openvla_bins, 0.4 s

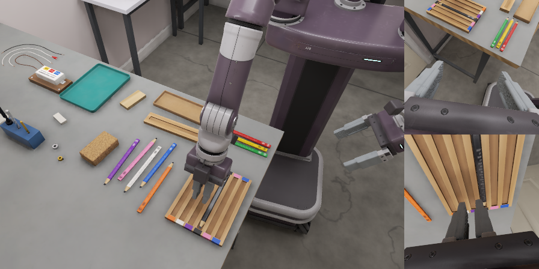R -1 148 721, -16 81 57, 89 36 -27, 16. L 351 35 719, -74 42 53, 9 -72 69, 94. Camera 1522, 1 -63 -78

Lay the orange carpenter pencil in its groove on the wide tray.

109 119 136 132 130 127 43 128 128 128 128 128 128 255
